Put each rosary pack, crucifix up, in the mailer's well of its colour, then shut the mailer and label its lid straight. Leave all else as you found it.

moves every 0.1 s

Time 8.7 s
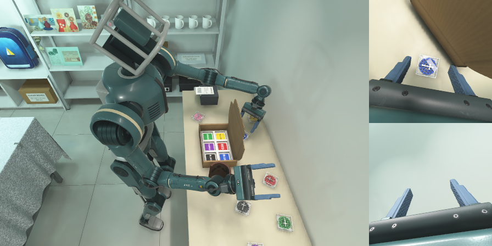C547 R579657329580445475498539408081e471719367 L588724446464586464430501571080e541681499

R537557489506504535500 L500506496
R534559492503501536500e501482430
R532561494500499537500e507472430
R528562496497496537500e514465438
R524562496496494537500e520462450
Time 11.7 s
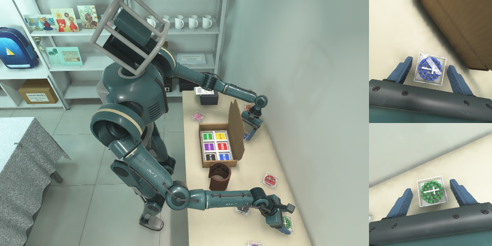C547 R612733327570570486480500402080e499688333 L588738445464587465430500572074e540685496

R490487502
hold
hold
hold
L500500500500500500475
hold
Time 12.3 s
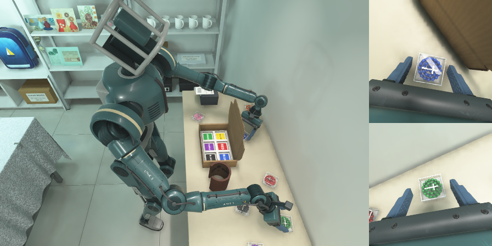C547 R609730327569570485479500402080e496688330 L588738445464587465430500571073e540684496

hold
hold
hold
hold
L500499500
L500492501500502498490
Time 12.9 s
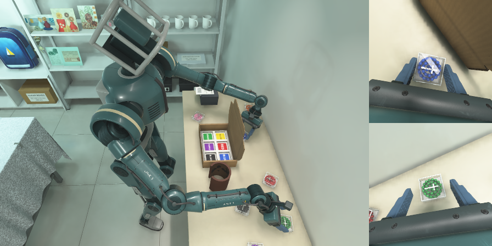C547 R610730327569570485479500402080e496688330 L588738445464587465430500572057e540684496

L502483504499506496500
L505473509497513491500
L507467513494520485500
L509466516493525481500
L509469516493528481500
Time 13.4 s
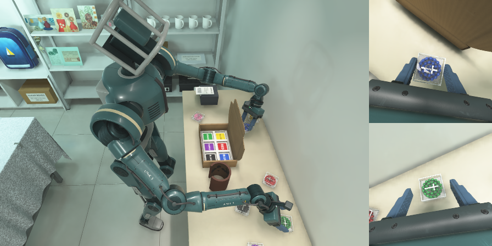C547 R610730327569570485479500402080e496688330 L591723451475591468459520589057e540681504

L509473515494528481500
L508474515494528481500e498488521
L506475514495528482500e497488520
L505475512496529482500e497489517
L503476510498530482500e497490515
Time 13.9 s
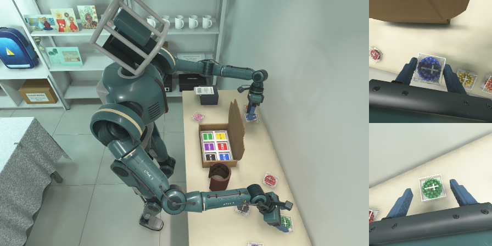C547 R610730327569570485479500402080e496688330 L595709458490594468517533593057e538675514

L502477509499530482500
L501478507500530482500
L500479506501530483500
L498480505502530483500
L497481504503530483500
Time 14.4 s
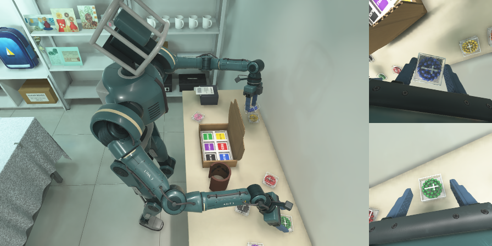C547 R610730327569570485479500402080e496688330 L594698461505596471571517568057e537670521

L497481503503530483500
L497480503504530483500
L496479504504530483500
L495479504505529484500
L495478504506530484500
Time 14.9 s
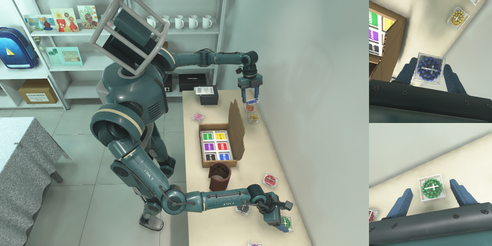C547 R610730327569570485479500402080e496688330 L592687463518594472597487521057e534666527

L495477505506530484500
L495476506507530484500
L494475506508530484500
L493474507509530485500
L492473508510530485500
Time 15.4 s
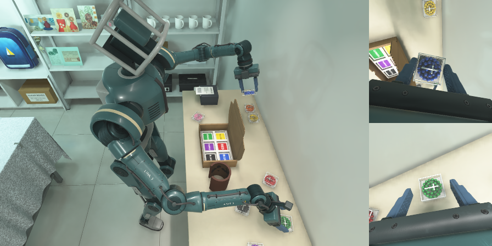C547 R610730327569570485479500402080e496688330 L589674466530591472585461465057e532661532

L491474507511530486500
L491475505512530486500
L489478503514529487500
L488480501516529488500
L488482499516528489500
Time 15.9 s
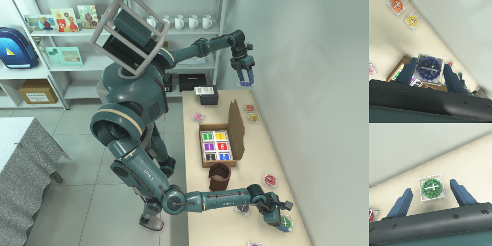C547 R609730327569570485479500402080e496688330 L584662468538590476543460419057e531656534

L488483497517528489500
L487484497518527489500
L486484496519527489500e502481500
L487486495518526490500e501478500
L488488495516523492500e501481501
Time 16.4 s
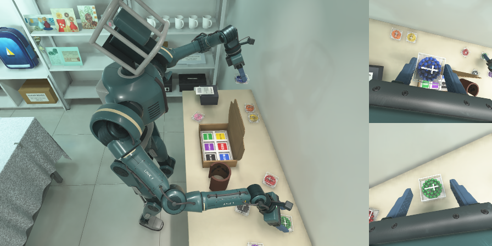C547 R609730327569570485479500402080e496688330 L577654466545588485493487401057e532648534

L490491495514519494500e500484500
L492493496511514495500
L495495498506508497500
hold
hold
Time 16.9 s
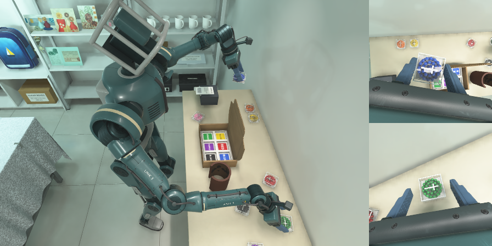C547 R610730327569570485479500402080e496688330 L574652465548587488476500403057e532643533

hold
R508505499500499500494
R514511498
R512513498
R504513499
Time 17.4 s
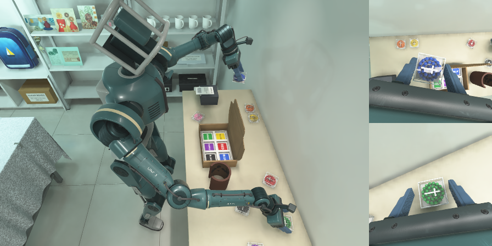C547 R614734327569571486480500402074e500687334 L574652465548587488476500403057e532643533

L500500499
R500503500
hold
R500500500
hold
